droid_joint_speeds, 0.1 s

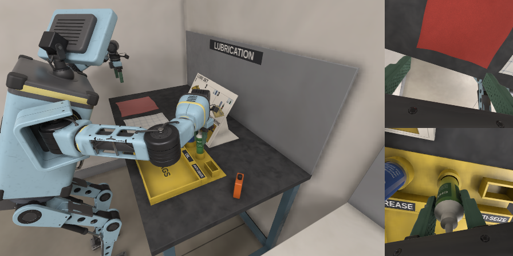R joints 120 49 -87 90 -90 93 -155, 561 -305 106, 0 0 -100, 28 -96 0, 35. L joints 107 79 -53 104 94 -115 26, 422 481 212, -1 0 -100, 0 -100 0, 110. Torso joints 380. Base. Camera 148 -901 629, 45 72 -53, 84 -54 -1

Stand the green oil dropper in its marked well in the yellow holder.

[-0.05, 0.00, -0.01, 0.00, -0.03, -0.05, 0.00, 1.00, 0.00, 0.00, 0.00, 0.00, 0.00, 0.00, 0.00, 0.00, 0.000, 0.000, 0.000, 0.00]
